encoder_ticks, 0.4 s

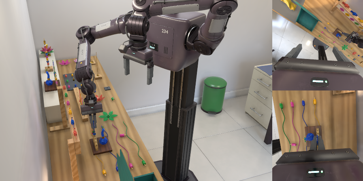R joints 60 55 -92 101 -46 -14 64, 451 -174 148, 17 30 -94, 87 -49 0, 4. L joints 149 27 -126 104 -75 48 156, 452 146 559, 0 0 -100, 0 -100 0, 110. Torso joints 924. Base. Camera 1202 837 1083, -63 -59 -50, -68 73 0
2728,2679,996,3196,1530,1890,2778,4,3744,2356,610,3229,1194,2594,3823,110,924,0,0,2048

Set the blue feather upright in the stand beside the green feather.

2727,2678,996,3195,1530,1891,2777,26,3744,2357,610,3229,1194,2594,3823,110,924,0,0,2048
